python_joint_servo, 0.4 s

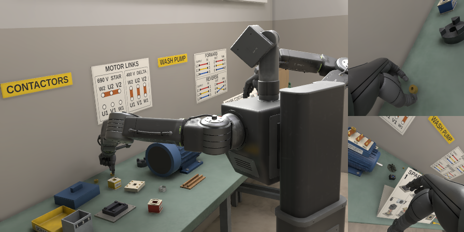R joints 170 74 -133 134 -84 81 -124, 382 -265 302, 0 0 -100, 100 0 0, 81, tips 13 -10 103, 18 89 104, 3 90 105, -11 90 102, -24 88 86. L joints 96 40 -122 63 98 -31 15, 682 302 28, -1 0 -100, -98 17 1, 20, tips 13 -17 104, 13 -62 105, 5 -37 62, -8 -34 55, -18 -34 49. Torso joints 640. Base. Camera -687 822 599, 82 -52 -23, -55 -84 -7
right.servo_j([2.962, 1.291, -2.328, 2.345, -1.457, 1.418, -2.171])
right.gripper.move(0.081)
right.move_thumb(0.013, -0.010, 0.103)
right.move_index(0.018, 0.089, 0.104)
right.move_middle(0.003, 0.090, 0.105)
right.move_ring(-0.011, 0.090, 0.102)
right.move_little(-0.024, 0.088, 0.086)
left.servo_j([1.675, 0.704, -2.131, 1.108, 1.715, -0.542, 0.257])
left.gripper.move(0.020)
left.move_thumb(0.013, -0.017, 0.104)
left.move_index(0.013, -0.062, 0.105)
left.move_middle(0.005, -0.037, 0.062)
left.move_ring(-0.008, -0.034, 0.055)
left.move_little(-0.018, -0.034, 0.049)
torso.move(0.640)
base.move(0.000, 0.000, 0.000)

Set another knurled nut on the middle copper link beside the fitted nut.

left.servo_j([1.644, 0.698, -2.128, 1.093, 1.705, -0.517, 0.259])
left.move_ring(-0.009, -0.033, 0.055)
left.move_little(-0.018, -0.034, 0.048)
